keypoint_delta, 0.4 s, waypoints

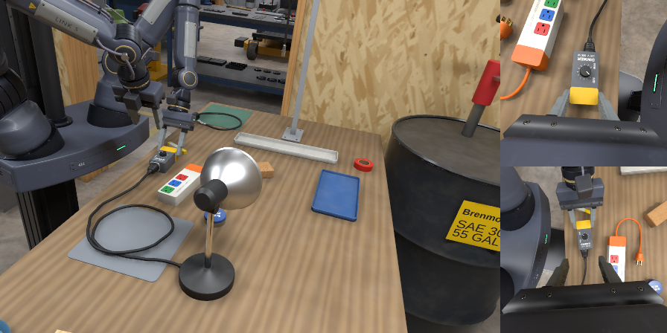R -229 381 872, 8 93 37, 97 0 -23, 56. L -196 522 992, -11 87 -49, -97 0 23, 50. Base. Camera 551, 5 49 87, 99 -10 0

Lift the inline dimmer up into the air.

L499499499511501499490501503 B500500500
